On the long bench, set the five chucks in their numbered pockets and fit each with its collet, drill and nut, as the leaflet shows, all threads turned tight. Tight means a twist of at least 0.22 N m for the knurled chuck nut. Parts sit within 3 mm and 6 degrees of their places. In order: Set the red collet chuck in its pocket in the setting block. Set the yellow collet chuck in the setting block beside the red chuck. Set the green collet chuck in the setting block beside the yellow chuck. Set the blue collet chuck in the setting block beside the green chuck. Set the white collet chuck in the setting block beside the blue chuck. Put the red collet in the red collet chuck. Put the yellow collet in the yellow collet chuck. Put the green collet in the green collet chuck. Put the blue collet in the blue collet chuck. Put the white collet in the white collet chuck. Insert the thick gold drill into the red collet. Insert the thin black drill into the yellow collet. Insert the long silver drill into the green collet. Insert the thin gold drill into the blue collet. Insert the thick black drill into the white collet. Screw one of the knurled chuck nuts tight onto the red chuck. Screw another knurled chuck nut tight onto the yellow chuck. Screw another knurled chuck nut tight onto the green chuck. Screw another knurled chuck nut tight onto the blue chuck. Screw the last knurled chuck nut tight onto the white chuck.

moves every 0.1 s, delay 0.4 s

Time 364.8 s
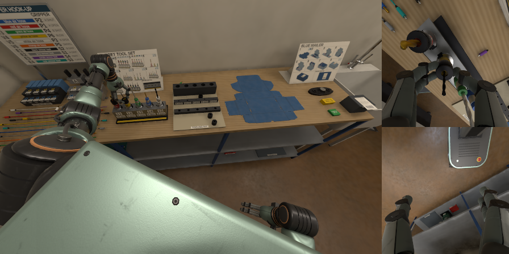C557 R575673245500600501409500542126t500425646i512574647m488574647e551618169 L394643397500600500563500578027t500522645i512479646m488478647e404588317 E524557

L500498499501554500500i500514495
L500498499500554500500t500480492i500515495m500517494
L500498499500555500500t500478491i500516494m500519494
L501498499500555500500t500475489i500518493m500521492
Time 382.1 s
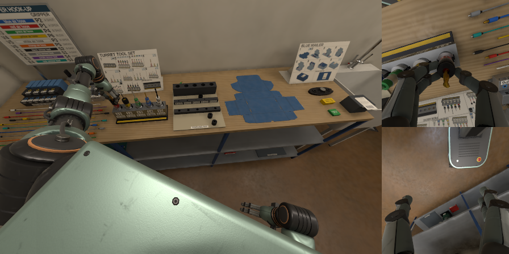C557 R575673245500600501409500542126t500425646i512574647m488574647e551618169 L377643395500600501403500522026t500525645i512480647m488484646e400583318 E524557

Lt500507500i500492500m500487500
Lt500503500
Lt500499500m500496500
hold
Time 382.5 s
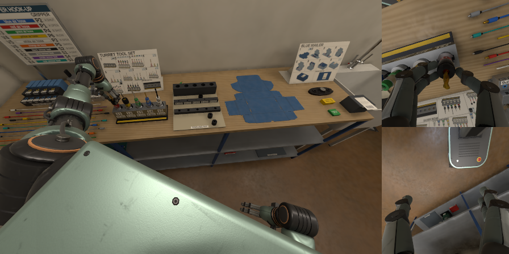C557 R575673245500600501409500542126t500425646i512574647m488574647e551618169 L377644394500600501403500523033t500529645i512477647m488480646e400583318 E524557

L501496499m500501500
L501490499
L500481498
L500471498
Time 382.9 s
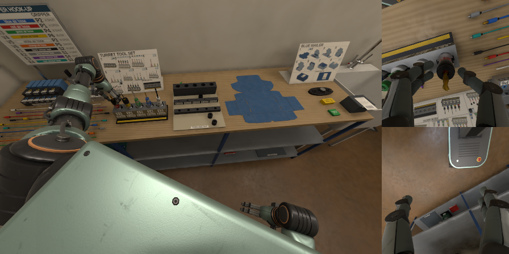C557 R576673245500600501409500542126t500425646i512574647m488574647e551618169 L377644394500600501403500523046t500532645i512470647m488469646e400583318 E524557

L501467498
L501470498
L501477498
L500485499
